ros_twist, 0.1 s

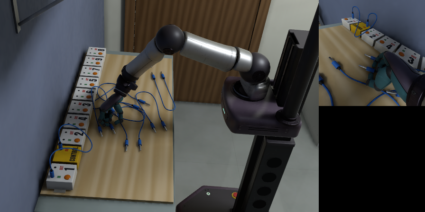R 589 17 18, -18 40 -90, 91 42 0, 11, tips 17 29 106, 17 65 107, 7 44 74, -10 40 66, -21 39 59. Base. Camera 439 1262 1111, -2 -79 -61, -100 -3 7

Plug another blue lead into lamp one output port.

twist: {linear: {x: 0.004, y: -0.003, z: -0.013}, angular: {x: 0.00, y: 0.00, z: 0.00}}
gripper: {position: 0.011}
thumb: {thumb_x: 0.000, thumb_y: 0.000, thumb_z: 0.000}
index: {index_x: 0.000, index_y: 0.000, index_z: 0.000}
middle: {middle_x: 0.000, middle_y: 0.000, middle_z: 0.000}
ring: {ring_x: 0.000, ring_y: 0.000, ring_z: 0.000}
little: {little_x: 0.000, little_y: 0.000, little_z: 0.000}
cmd_vel: {linear: {x: 0.000, y: 0.000}, angular: {z: 0.00}}
